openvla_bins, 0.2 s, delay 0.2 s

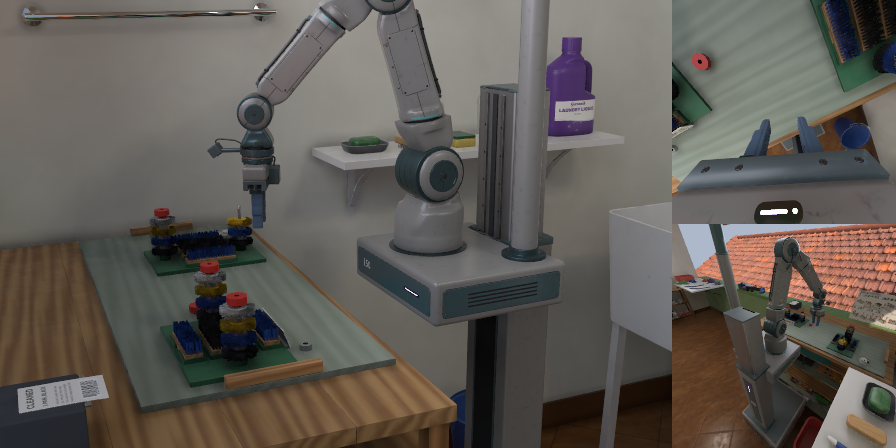R -159 -10 1694, 1 96 27, 3 -27 96, 39. Base. Camera 1465, -2 -97 -26

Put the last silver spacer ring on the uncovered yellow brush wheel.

140 143 94 127 118 125 89 128 128 128
